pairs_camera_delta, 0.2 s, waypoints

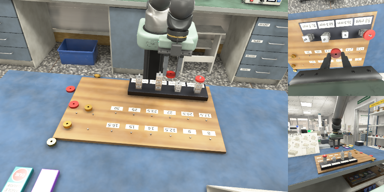R 96 -84 765, -8 85 52, 100 9 0, 33. Base. Camera 579, 5 -76 -65

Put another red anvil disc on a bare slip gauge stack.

position x=+31 y=-23 z=+16 rotation rx=+0.2 ry=+0.1 rz=-0.1 grip=-32
